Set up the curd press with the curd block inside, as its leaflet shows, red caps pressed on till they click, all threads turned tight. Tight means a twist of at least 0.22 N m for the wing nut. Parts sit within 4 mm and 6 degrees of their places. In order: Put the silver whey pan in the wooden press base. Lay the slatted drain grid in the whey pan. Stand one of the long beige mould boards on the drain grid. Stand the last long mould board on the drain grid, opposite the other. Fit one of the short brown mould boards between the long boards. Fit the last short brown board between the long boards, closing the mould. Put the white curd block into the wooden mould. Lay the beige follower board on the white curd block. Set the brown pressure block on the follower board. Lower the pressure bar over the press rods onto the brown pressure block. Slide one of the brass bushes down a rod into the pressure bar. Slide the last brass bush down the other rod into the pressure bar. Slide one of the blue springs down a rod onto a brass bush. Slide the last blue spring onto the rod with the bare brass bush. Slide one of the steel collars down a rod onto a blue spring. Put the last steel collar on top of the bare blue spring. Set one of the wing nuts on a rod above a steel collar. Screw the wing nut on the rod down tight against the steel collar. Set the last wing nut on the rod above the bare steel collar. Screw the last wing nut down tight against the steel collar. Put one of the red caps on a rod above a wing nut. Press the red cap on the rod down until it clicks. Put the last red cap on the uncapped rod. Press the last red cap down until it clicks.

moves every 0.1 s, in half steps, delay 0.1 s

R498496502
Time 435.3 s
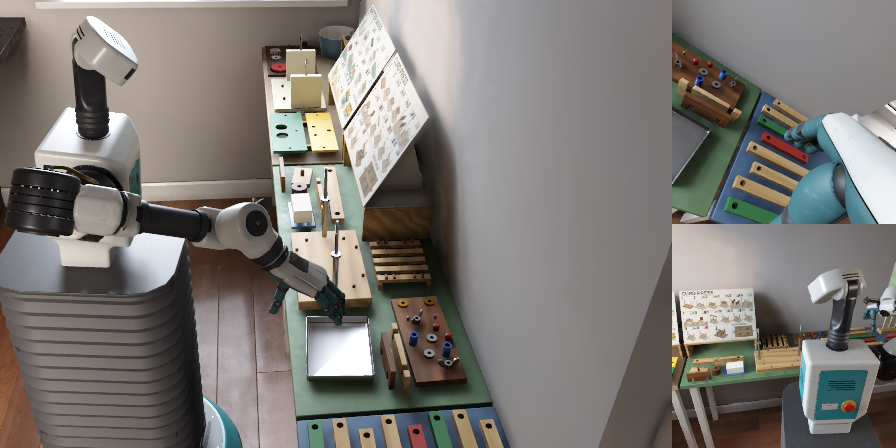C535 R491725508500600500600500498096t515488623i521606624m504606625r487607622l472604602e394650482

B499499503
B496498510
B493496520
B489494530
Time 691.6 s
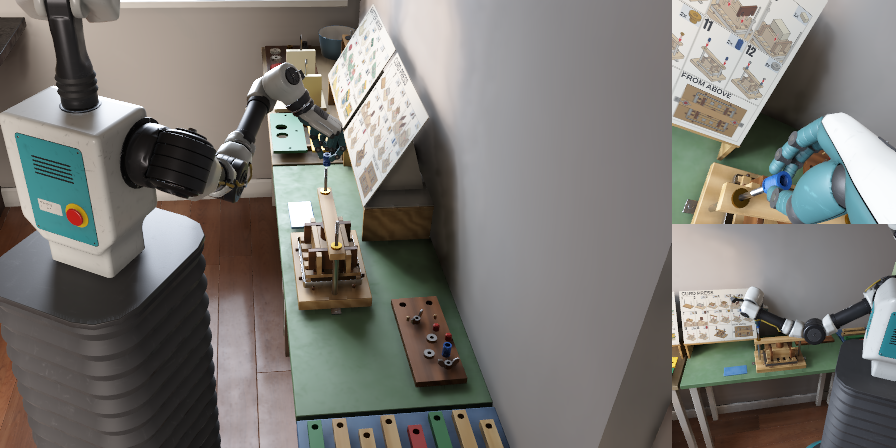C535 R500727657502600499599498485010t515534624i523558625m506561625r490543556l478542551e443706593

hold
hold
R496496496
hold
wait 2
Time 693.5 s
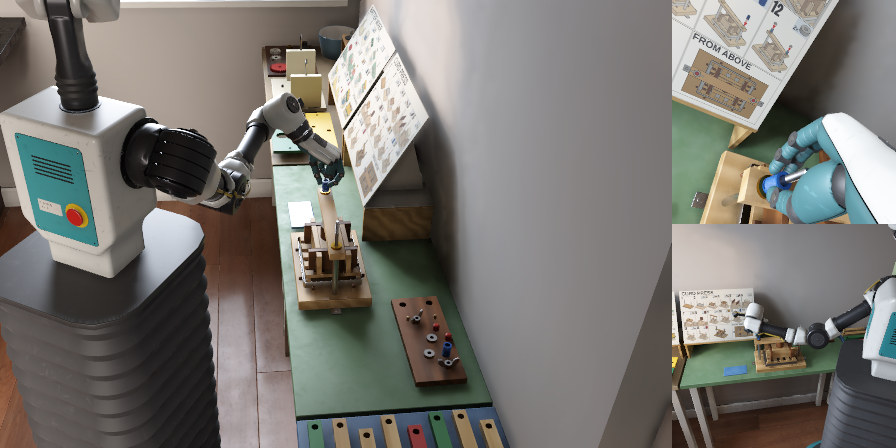C535 R500746657502600499599498485011t515533624i524558625m506561625r490543556l478542551e442712589

Rt500497500i500504500m500504500
hold
Rt500498500i500502500m500501500r500499502l500499501
Ri500502500r500497503l500500503
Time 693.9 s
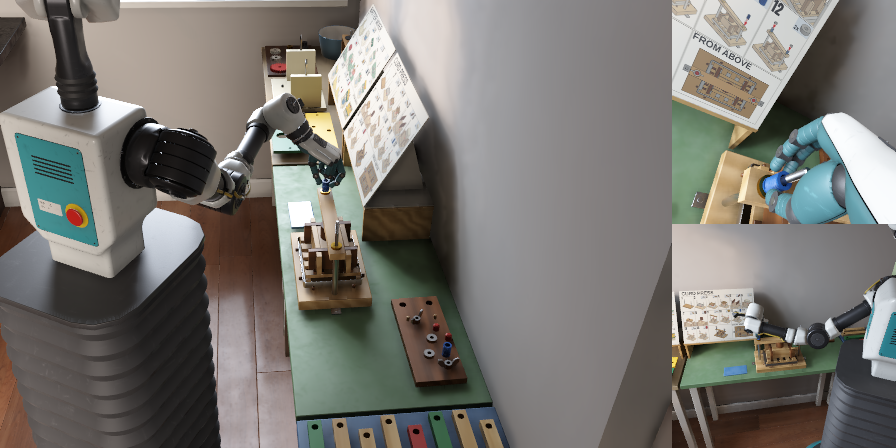C535 R500746657501600499599498485018t515530624i524562625m506565625r490543556l478542551e442712589

Ri500502500r500498506l500499504
Rr500499504l501497504
Ri500501500l501498505
Rr500501504
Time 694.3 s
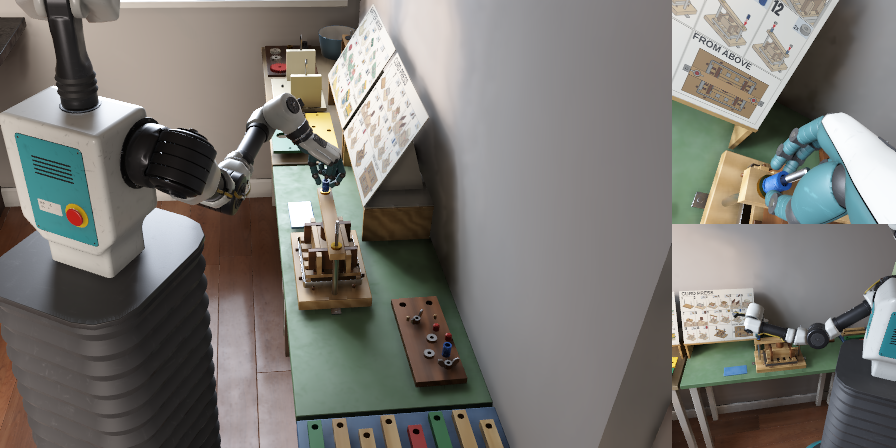C535 R500746657501600499599498485020t515529624i524564625m506565625r490540561l478540555e442712589

hold
Rr500500502l500500502
R498484498r500500502
R498462498
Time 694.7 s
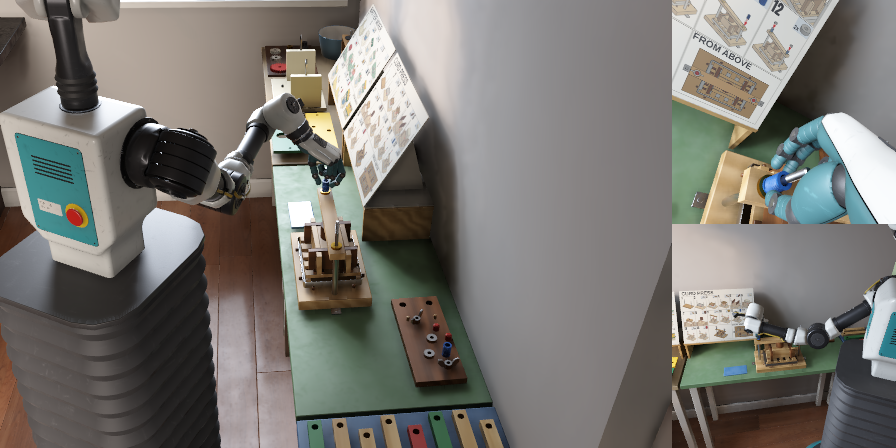C535 R500746657501600499599498485020t515529624i524564625m506565625r490541565l479539559e442712589

R498436498r500499501
R500414494
R514420473500502500500t500496500i500504500m500504500
R536448437500504500500
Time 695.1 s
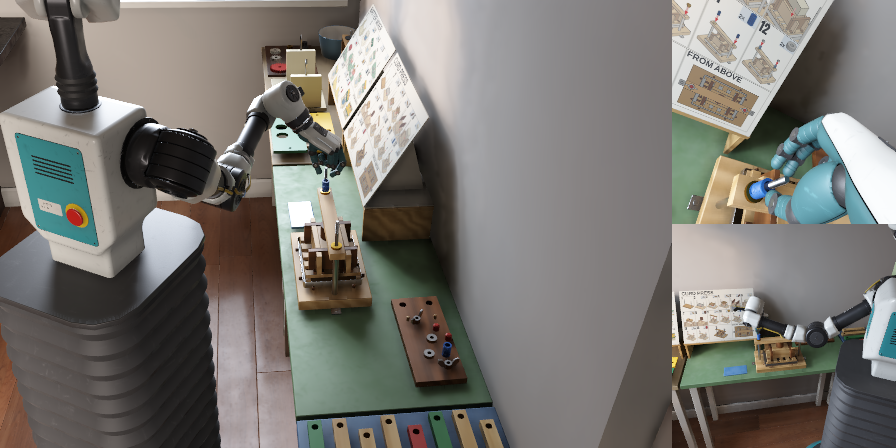C535 R500736657502600499599498485020t515529624i524564625m506565625r490540566l478539560e442710591

R556484408500506502500
R563508397500506502500
R563520397500506500500
R561528399498508500500
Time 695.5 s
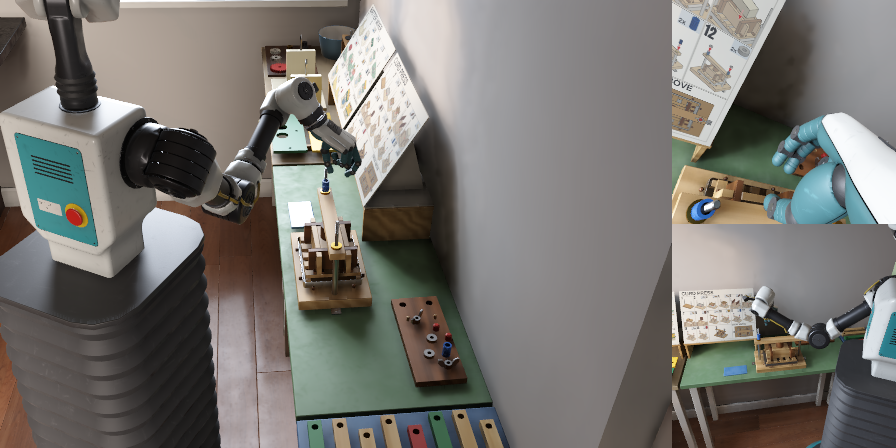C535 R511731639500600500598500481028t514525624i524568625m506568625r490540566l478539560e450719581

R557530402498508498500
R559534402498508500500
R557538402500506500500
R559538404500506500500
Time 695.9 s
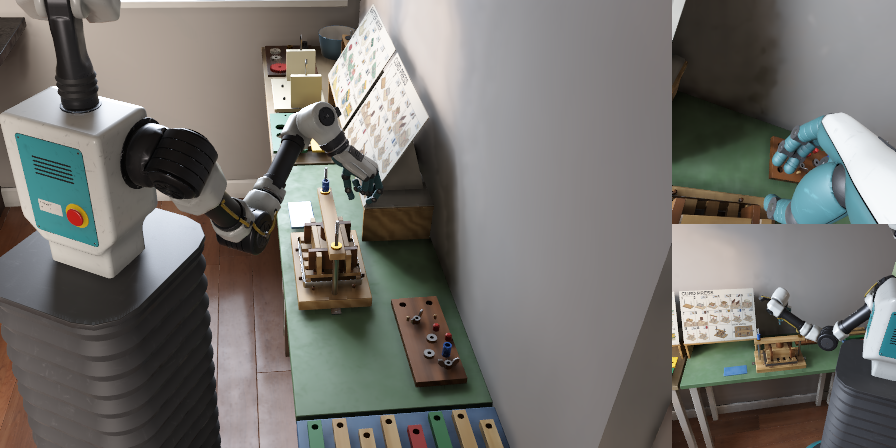C535 R524738620500600499597500476028t514525624i524568625m506569625r490540566l478539560e460728565

R557542404500506498500
R558542406500506498500
R556544406500506500500
R557544404500508500500
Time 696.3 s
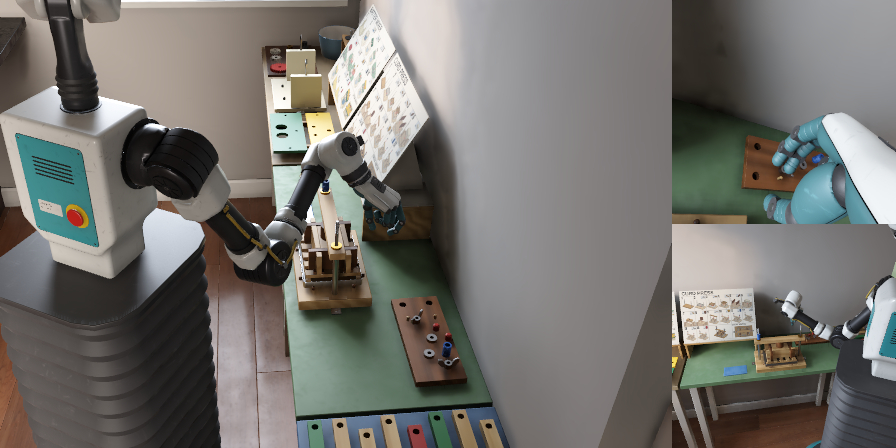C535 R535746603501600499596499473028t514525624i524568625m506569625r490540566l478539560e468731550

R556544406500508500500
R556546406500508500500
R558548406500506500500
R558548408500506500500
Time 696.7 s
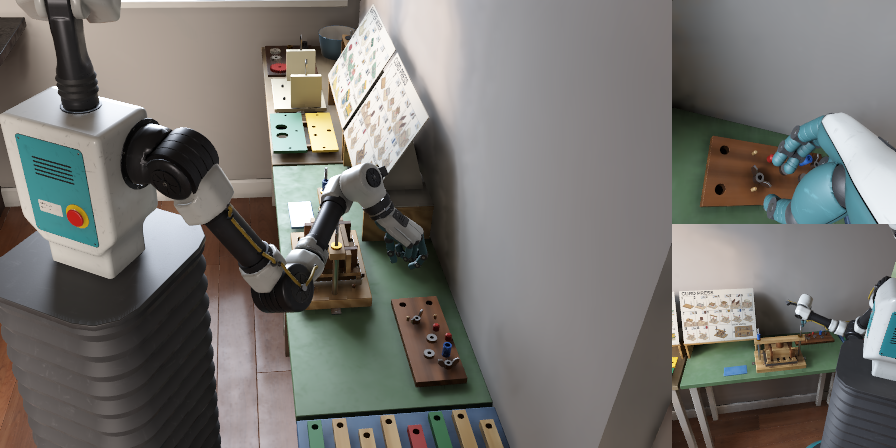C535 R546756584500600499595500468028t514525624i524568625m506569625r490540566l478539560e480730527

R556548408500506500500
R556550408500508500500
R554550410
R552546416502506498500
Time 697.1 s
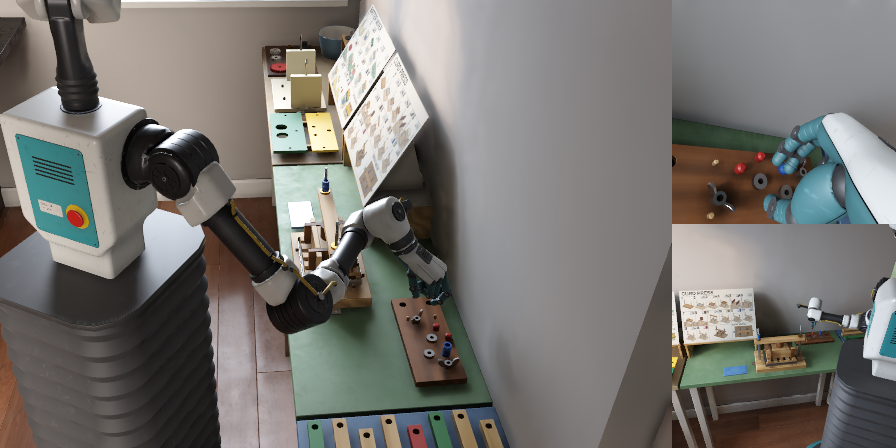C535 R558767566500600499593500464028t514525624i524568625m506569625r490540566l478539560e488721508

R545540427502506498500
R532528448
R518516469500502500500
hold
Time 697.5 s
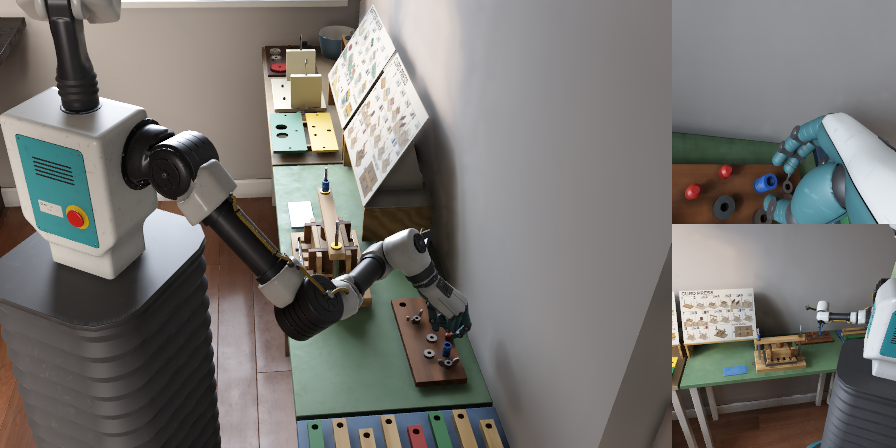C535 R568776551500600501592500461028t514525624i524568625m506569625r490540566l478539560e492715499

R500498498
hold
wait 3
R498498502
hold
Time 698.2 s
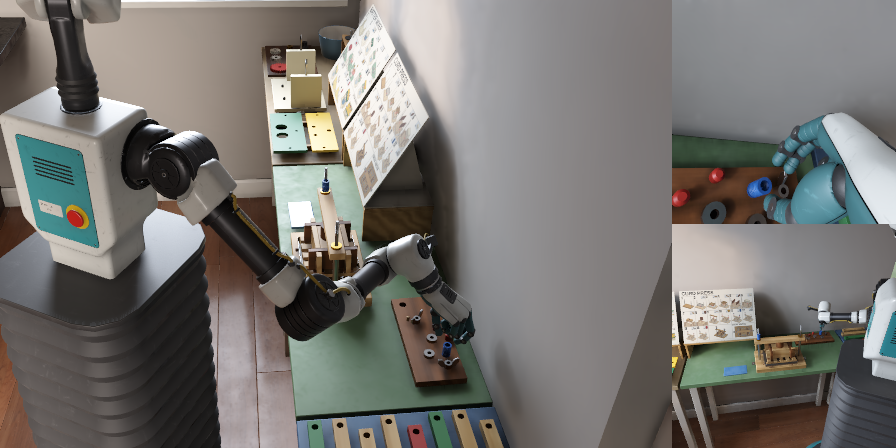C535 R569777549500600500592500460028t514525624i524568625m506569625r490540566l478539560e492714499

hold
R498496502
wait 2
R498510502
R500524502
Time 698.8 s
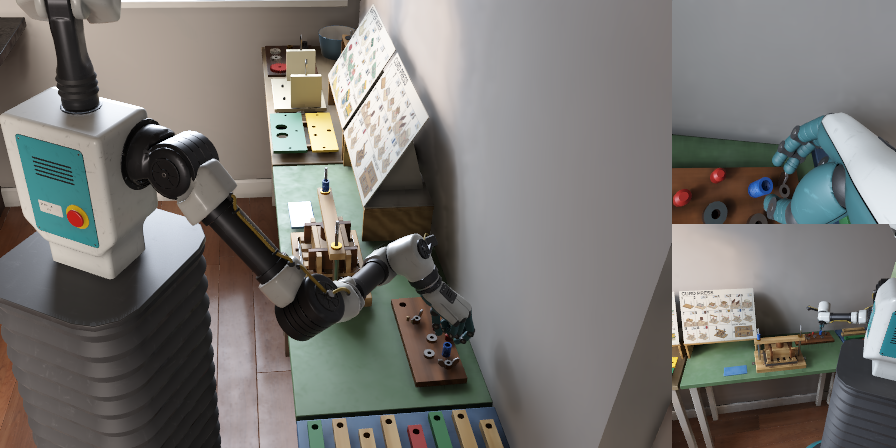C535 R569777550500600500592500460028t514525624i524568625m506569625r490540566l478539560e492715499

R500530502
R500528502
R498524502
R496520502
